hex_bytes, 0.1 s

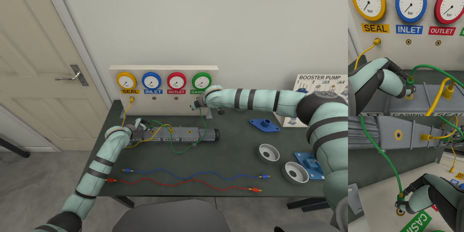R 134 508 528, 29 58 76, -87 48 -3, 5, tips 16 25 105, 16 49 106, 5 38 53. L -115 551 410, 69 68 24, 33 0 -94, 6, tips 13 -26 104, 13 -50 105, 5 -38 54. Base. Head -6 47. Camera 658, 0 75 66, 100 0 0

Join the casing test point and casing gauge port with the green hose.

7E37FB81E7F88037F9FFF8008008008008008008008008007E480181E7FA8267F9FFF800800800800800800800800800800800800800800
